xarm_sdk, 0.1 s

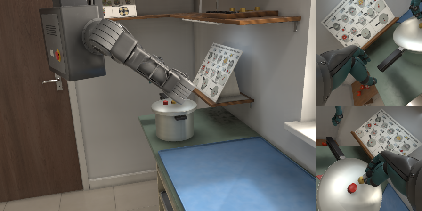R 502 52 237, 15 0 -99, 97 17 15, 17, tips 14 29 124, 24 60 125, 6 62 125, -10 43 56. L 565 324 245, 1 0 -100, -87 49 -1, 60, tips 15 -9 124, 21 -84 125, 4 -84 125, -12 -85 122. Base. Camera -391 -1279 687, 49 82 -31, 85 -53 -6
right.set_servo_cartesian([501.9, 52.2, 236.6, 171.4, 1.8, 99.9])
right.set_gripper_position(151)
right.move_thumb(14.5, 28.6, 124.0)
right.move_index(23.5, 59.8, 125.1)
right.move_middle(5.9, 61.6, 125.2)
right.move_ring(-9.8, 43.2, 56.0)
left.set_servo_cartesian([565.1, 323.6, 245.0, -179.6, 0.3, -119.6])
left.set_gripper_position(533)
left.move_thumb(15.1, -9.1, 124.3)
left.move_index(20.8, -84.5, 125.2)
left.move_middle(4.1, -84.3, 125.2)
left.move_ring(-12.2, -84.6, 121.5)
base.move(0.0, 0.0, 0.0)

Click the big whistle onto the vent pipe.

right.set_servo_cartesian([501.9, 52.7, 226.2, 171.4, 1.6, 99.9])
right.set_gripper_position(23)
right.move_thumb(16.9, 44.9, 119.1)
right.move_index(22.6, 52.2, 122.9)
right.move_middle(5.6, 53.9, 122.0)
right.move_ring(-9.8, 42.8, 56.0)
left.set_servo_cartesian([565.1, 323.7, 245.1, -179.6, 0.3, -119.6])
left.set_gripper_position(531)
left.move_thumb(15.2, -8.7, 124.4)
left.move_index(20.6, -85.1, 125.0)
left.move_middle(4.1, -84.1, 125.2)
left.move_ring(-12.1, -84.5, 121.0)
base.move(-0.1, 0.1, 0.0)
